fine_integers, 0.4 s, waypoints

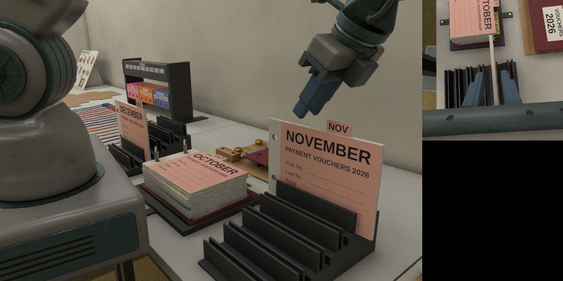R 448 -121 242, -8 54 -84, 99 13 -2, 24. Base. Camera 73 -509 364, 43 85 -31, 88 -47 -5
44826,-12080,24212,-17549,-19889,-5049,2436,0,0,0

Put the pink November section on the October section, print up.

44940,-12381,19763,-17515,-20072,-5131,2436,11,0,0
